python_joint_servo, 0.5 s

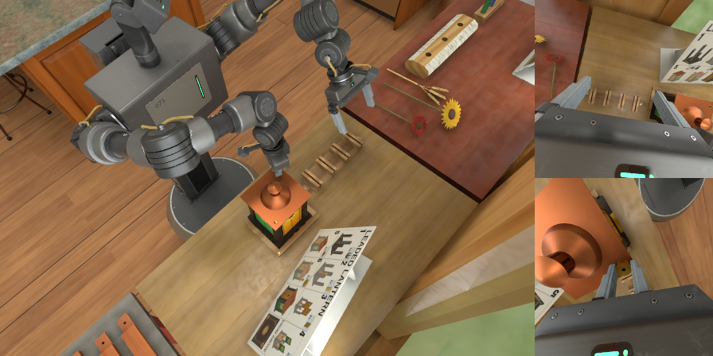R joints 120 -7 -106 91 -69 29 123, 464 51 197, 0 0 -100, -92 40 0, 25. L joints 138 33 -116 104 -71 12 -25, 589 261 345, 47 0 -88, -6 -100 -3, 110. Torso joints 668. Base. Camera 854 -311 1142, -36 30 -88, 75 66 -8
right.servo_j([2.087, -0.130, -1.847, 1.592, -1.210, 0.500, 2.150])
right.gripper.move(0.025)
left.servo_j([2.405, 0.580, -2.033, 1.818, -1.240, 0.212, -0.434])
left.gripper.move(0.110)
torso.move(0.668)
base.move(0.000, 0.000, 0.000)

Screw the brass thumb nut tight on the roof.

right.servo_j([2.086, -0.131, -1.846, 1.589, -1.212, 0.500, 2.157])
right.gripper.move(0.036)
